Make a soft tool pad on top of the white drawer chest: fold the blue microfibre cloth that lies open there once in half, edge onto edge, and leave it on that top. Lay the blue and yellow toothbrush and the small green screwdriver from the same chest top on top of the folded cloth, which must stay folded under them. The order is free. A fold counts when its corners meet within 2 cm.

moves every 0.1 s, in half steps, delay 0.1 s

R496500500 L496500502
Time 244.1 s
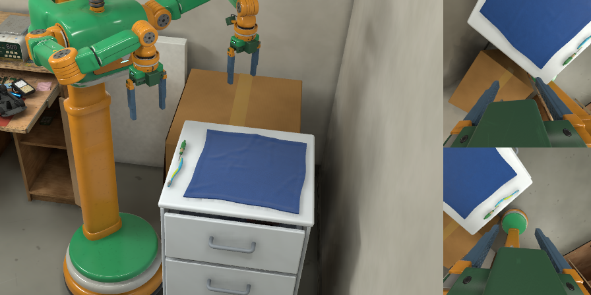C539 R463723564500600501421501439080e417676544 L529730625499600501421500439080e506672671

L496502502500498500500
L494508506500492500500
L491520513502480502500
L483536517502468504500
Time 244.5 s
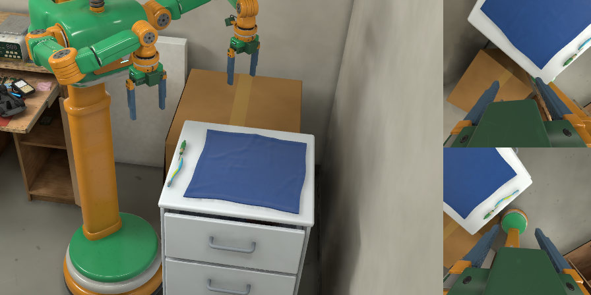C539 R463723564500600501421501439080e417676544 L529732626499600501425500434080e506674672

L475550515502458506500
L464560504502454508500e503548510
L455564490504454508500e510556497
L446562473504458506500e513566485
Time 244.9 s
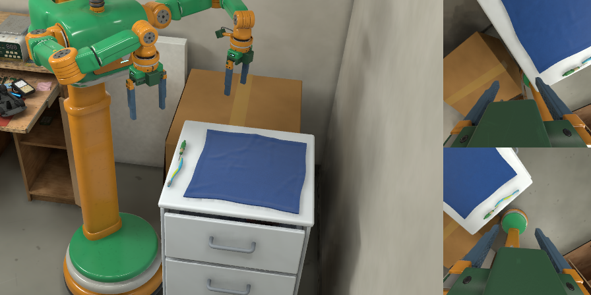C539 R463723564500600501421501439080e417676543 L522744627493600502450498413080e507685674

L444554459504462502500e517562473
L445544447502470498500e516556463
L449532443500476494500e516546459
L455520446498482492500e514530459
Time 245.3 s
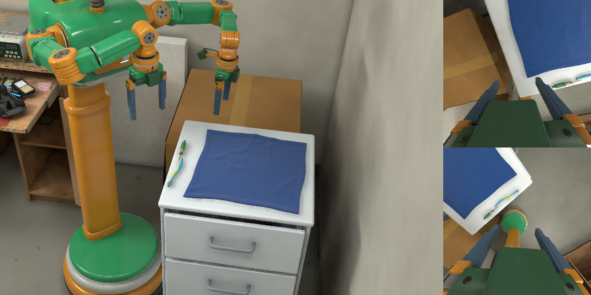C539 R463723564500600501421501439080e417676544 L511754617494600503471501404080e510697666

L464510456496488492500e512516461
L474506467496492494500e508508471
L485502483e505502484
L494500492498498498500
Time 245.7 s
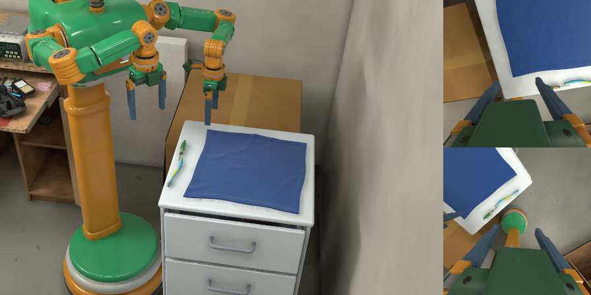C539 R463723564500600501421501439080e417676544 L506756610499600501478501403080e512699660

hold
hold
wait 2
L496498502
L494498502
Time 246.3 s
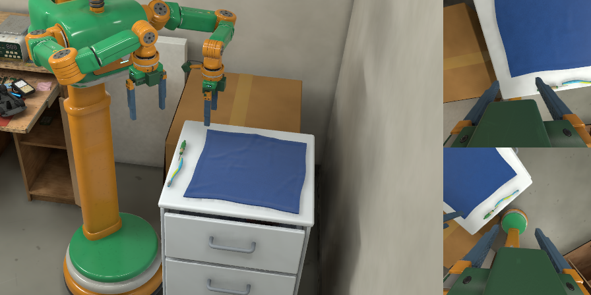C539 R463723564500600501421501439080e417676544 L506756610499600500478500402080e512699660

hold
hold
hold
R517524483496486492490e500504498 L496500500500500500490
R536550466491472486480e496512494 L496500500500498500480
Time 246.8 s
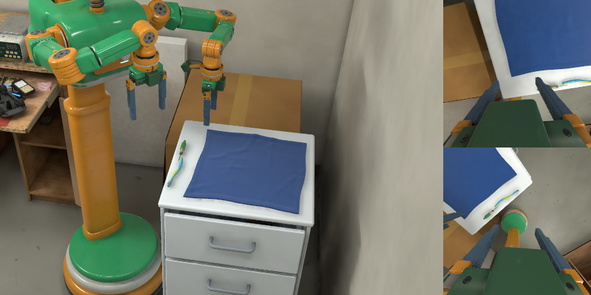C539 R463723563501600501421501438080e417676543 L506756610499600500478500402076e512699660

R544562458491464484500
R544562456491464482490 L498500498500498500490
R542562458489464483500
R542562458489464483490 L498500500500498500490
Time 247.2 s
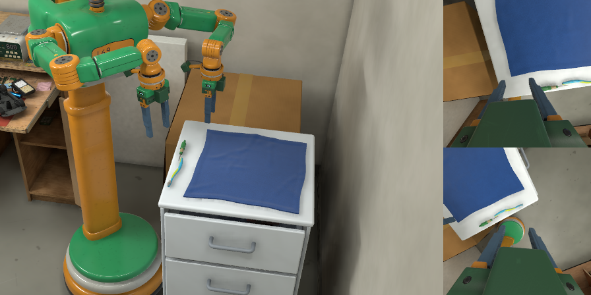C539 R472736555512599496439504421050e417683542 L506756610499600500479500402050e512699659

R544562460489464483500
R544562460489464481490 L498502502500498500490
R542558462489464481500 L498504500500498500500
R538556468489466483500 L498508500500498500500
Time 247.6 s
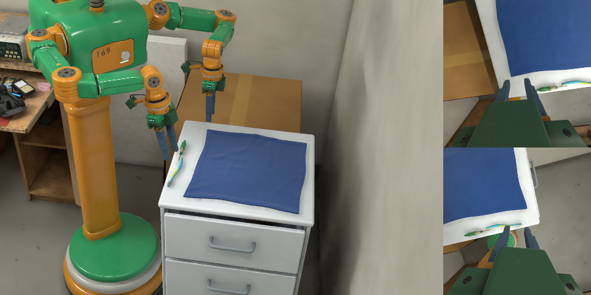C539 R482749546524597494462504407030e417691542 L506756610499600500480500402030e512699660

R537564472491474486500 L496528500
R531568478493484490500 L496544500
R519546487496492494500 L496534500
R506516496496496496503 L496512500500500500503
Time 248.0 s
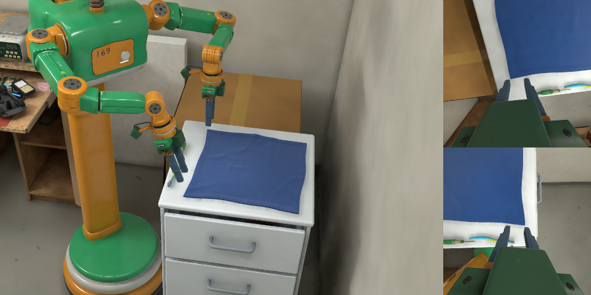C539 R489762541532595494478502402030e419698544 L506763609499600500481500402030e512702660

hold
R496498500500500498497 L496498500500500500496
R496500500
hold
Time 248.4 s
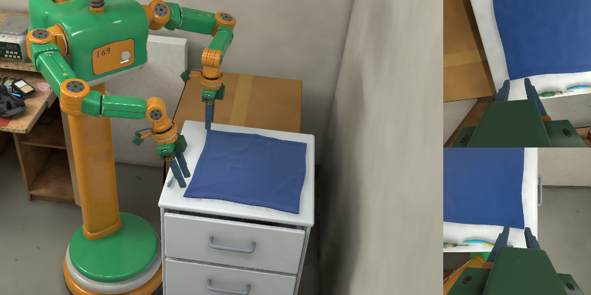C539 R490763541533594494479501402033e419698544 L505763609499600500481500402029e512702659

R498500500500500500506
hold
hold
hold
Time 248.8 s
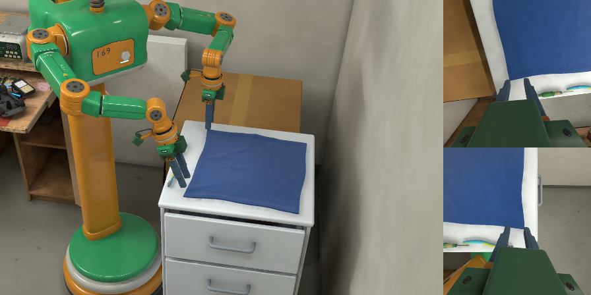C539 R490763541533594494479501402029e419698544 L505763609499600500481500402029e512702659

hold
R494498500
hold
hold
R496500502
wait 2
